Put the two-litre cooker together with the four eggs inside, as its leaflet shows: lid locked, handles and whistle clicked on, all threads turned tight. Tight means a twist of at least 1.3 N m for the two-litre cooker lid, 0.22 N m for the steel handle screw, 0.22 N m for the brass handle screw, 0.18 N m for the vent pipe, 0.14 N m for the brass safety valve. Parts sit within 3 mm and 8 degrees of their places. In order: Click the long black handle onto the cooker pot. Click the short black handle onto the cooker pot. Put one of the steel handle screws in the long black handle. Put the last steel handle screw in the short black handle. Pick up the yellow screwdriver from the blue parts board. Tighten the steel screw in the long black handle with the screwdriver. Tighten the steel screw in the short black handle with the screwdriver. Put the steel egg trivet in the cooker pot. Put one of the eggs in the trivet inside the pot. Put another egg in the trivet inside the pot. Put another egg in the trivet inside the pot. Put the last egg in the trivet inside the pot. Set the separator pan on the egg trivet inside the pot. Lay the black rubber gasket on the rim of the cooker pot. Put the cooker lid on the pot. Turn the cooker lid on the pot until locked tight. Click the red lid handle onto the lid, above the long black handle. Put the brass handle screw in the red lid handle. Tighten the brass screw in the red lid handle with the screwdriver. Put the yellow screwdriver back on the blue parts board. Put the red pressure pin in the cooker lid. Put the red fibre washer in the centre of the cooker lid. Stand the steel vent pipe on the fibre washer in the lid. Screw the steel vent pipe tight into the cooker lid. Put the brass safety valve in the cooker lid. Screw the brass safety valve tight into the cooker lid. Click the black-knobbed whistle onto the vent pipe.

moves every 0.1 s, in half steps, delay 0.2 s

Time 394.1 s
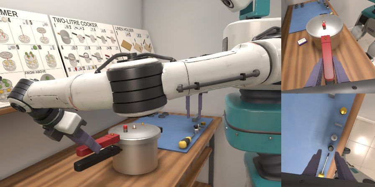C510 R564584549500600499596500472042e639508558 L462571426541571557581500442030e497514346

R512506514
hold
hold
R500500500
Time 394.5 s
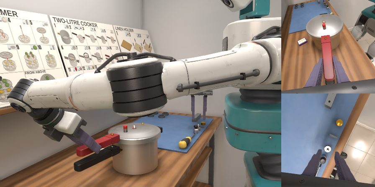C510 R571588557500600499598500479042e645508554 L462571426541571557581500442030e497514346

R500502500
R500508500
R498516500
R498528502
R498536502
